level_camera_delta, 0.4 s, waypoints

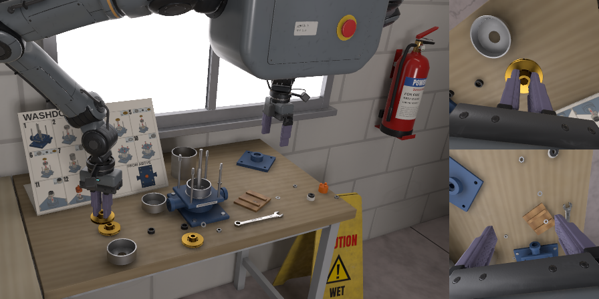R 213 584 1380, 1 100 0, 48 0 -88, 94. L -263 688 1032, 0 100 0, -98 0 21, 17. Base. Camera 1570, 4 42 91, 100 -9 0

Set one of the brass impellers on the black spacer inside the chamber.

R500500500 L608422594500517500493
